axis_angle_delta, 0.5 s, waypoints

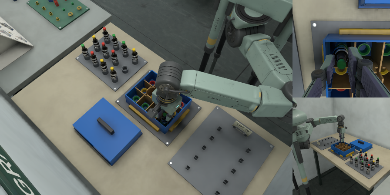R 652 -84 95, 0 0 -100, -13 -99 0, 22. Base. Camera 973 79 890, -38 -29 -88, -57 82 -2

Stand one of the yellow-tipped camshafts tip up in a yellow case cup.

position: -0.2 -0.8 3.3; rotation: 0.56 0.82 0.13 0.1; gripper: 3.1
base: 0.0 0.0 0.0
